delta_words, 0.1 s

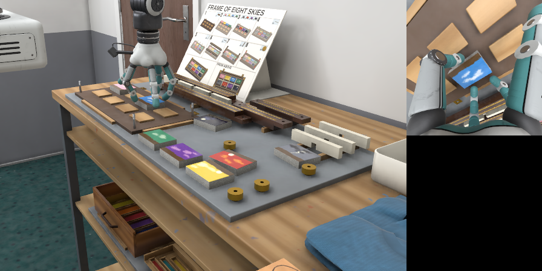R -153 319 1162, -4 100 6, 84 0 55, 71, tips 0 -43 147, 113 -37 129, 25 35 146, -26 35 146, -113 -37 129. Base. Camera 369, 0 36 93, 100 0 0

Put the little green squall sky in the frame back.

R up 5 open 1t500500500i499500500m500500500r500500500l500500500
